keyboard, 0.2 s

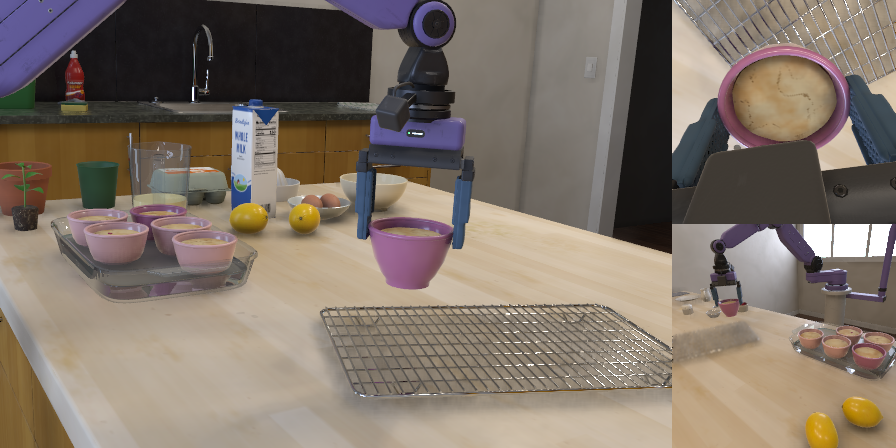R 89 188 805, -1 100 0, 98 1 -22, 91. Camera 1192, 1 22 97, 100 -4 0

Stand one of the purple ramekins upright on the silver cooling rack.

> d33 f20 s20 x10
